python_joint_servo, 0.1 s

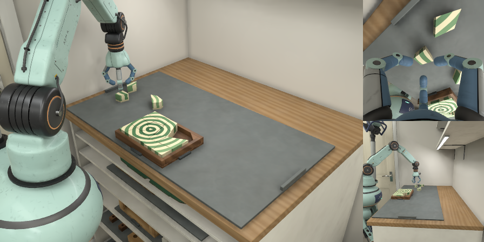R joints -36 39 90 -4 48 102, 446 327 951, 0 -1 -100, 44 -90 0, 47, tips 0 -32 133, 27 16 133, -28 16 133. Torso joints 313. Base. Camera -273 -810 1592, 57 63 -52, 73 -68 -3
arm.servo_j([-0.627, 0.684, 1.565, -0.069, 0.833, 1.789])
arm.gripper.move(0.047)
arm.move_thumb(0.000, -0.032, 0.133)
arm.move_index(0.027, 0.016, 0.133)
arm.move_middle(-0.028, 0.016, 0.133)
torso.move(0.313)
base.move(0.000, 0.000, 0.000)

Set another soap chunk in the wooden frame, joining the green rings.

arm.servo_j([-0.625, 0.709, 1.572, -0.071, 0.800, 1.789])
arm.move_index(0.028, 0.015, 0.133)
arm.move_middle(-0.027, 0.016, 0.133)
